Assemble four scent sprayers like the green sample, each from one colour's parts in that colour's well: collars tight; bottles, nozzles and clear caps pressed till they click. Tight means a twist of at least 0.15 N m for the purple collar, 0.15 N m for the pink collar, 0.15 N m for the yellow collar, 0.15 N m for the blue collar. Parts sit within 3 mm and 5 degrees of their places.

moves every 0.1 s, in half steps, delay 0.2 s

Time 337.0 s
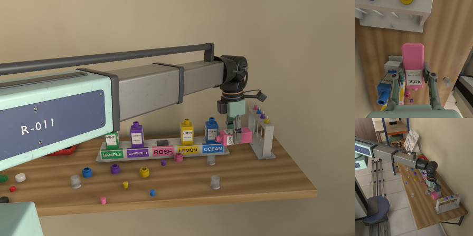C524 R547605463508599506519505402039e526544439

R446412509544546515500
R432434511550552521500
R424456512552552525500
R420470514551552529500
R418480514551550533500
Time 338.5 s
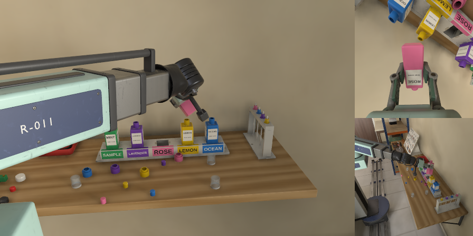C524 R502581471496549587414543472039e488552400

R438552509545516559500
R458580505539512553500
R478600502529508543500
R494598500519504528500
R500578500
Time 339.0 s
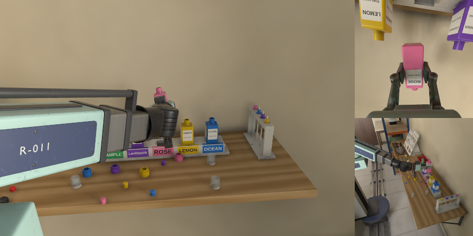C524 R488589473494519598401512492039e479571397

R500548500504500506500
R500526500
R500510500
R500504500
hold
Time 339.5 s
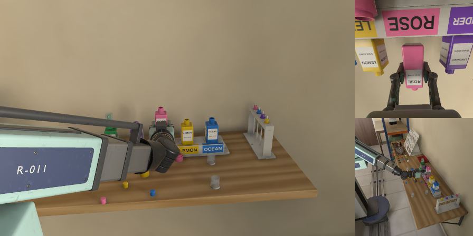C524 R488605473494509599400500494039e479589397

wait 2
R500508500
R500516500
R500526500
R500532500
R500540500
